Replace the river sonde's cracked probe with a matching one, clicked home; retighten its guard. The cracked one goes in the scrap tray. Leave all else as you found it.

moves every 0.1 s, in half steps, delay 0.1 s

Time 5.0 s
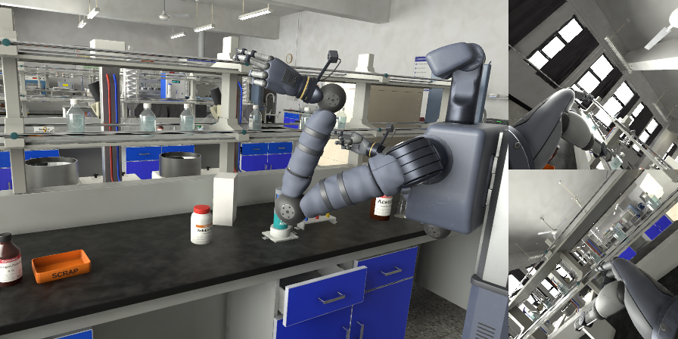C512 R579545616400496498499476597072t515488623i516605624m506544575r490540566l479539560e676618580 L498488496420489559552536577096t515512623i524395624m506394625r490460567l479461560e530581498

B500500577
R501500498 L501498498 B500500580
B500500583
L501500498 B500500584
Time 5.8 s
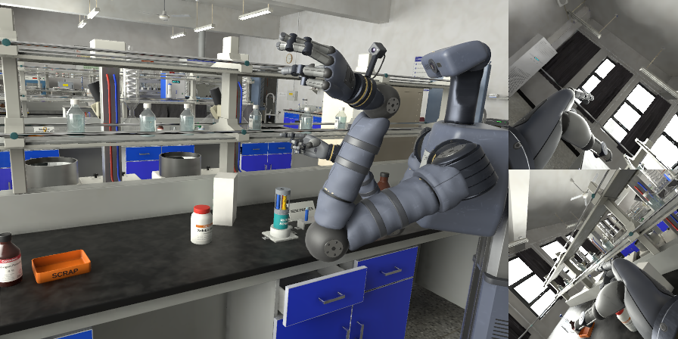C512 R532545568413496451453476585072t515488623i516605624m506544575r490540566l479539560e635618582 L516488424402489514510536593096t515512623i524395624m506394625r490460567l479461560e544581442

B500500577
B500500574
B500500569
B500500564
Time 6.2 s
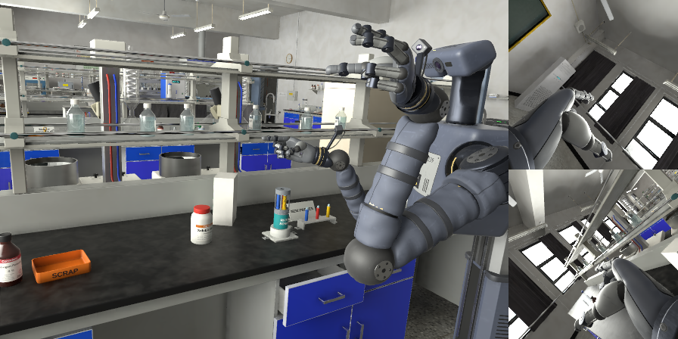C512 R519545539426496433435476572072t515488623i516605624m506544575r490540566l479539560e616618577 L537488396401489492488536593096t515512623i524395624m506394625r490460567l479461560e560581419

B500500558
B500500552
B500500545
R501500503 L499498502 B500500539
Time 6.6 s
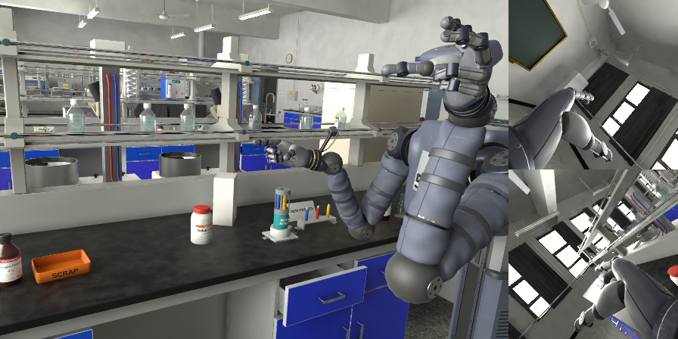C512 R514545517439496421424476560072t515488623i516605624m506544575r490540566l479539560e602618569 L556488378404489475473536589096t515512623i524395624m506394625r490460567l479461560e575581405

B500500531
L498500503 B500500523
B500500515
R500500504 L498500503
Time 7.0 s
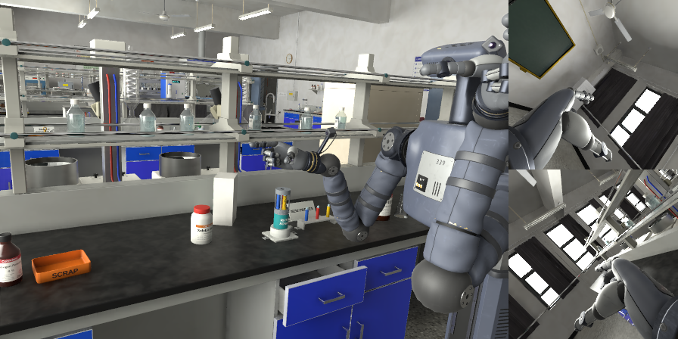C512 R513545505446496416419476554072t515488623i516605624m506544575r490540566l479539560e596618564 L566488371406489467465536587096t515512623i524395624m506394625r490460567l479461560e585581398

B506500501
B518500499
B532500500
B545500501
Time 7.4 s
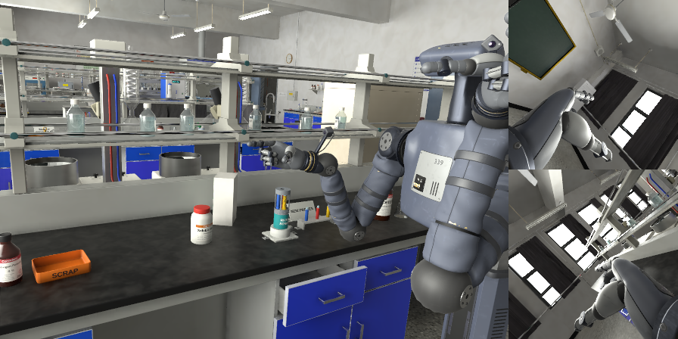C512 R510544504446495416419476553072t515488623i516605624m506544575r490540566l479539560e592618563 L564487370407489466464536586096t515512623i524395624m506394625r490460567l479461560e583581397

B554500501
B559500501
B560500501
B557500501
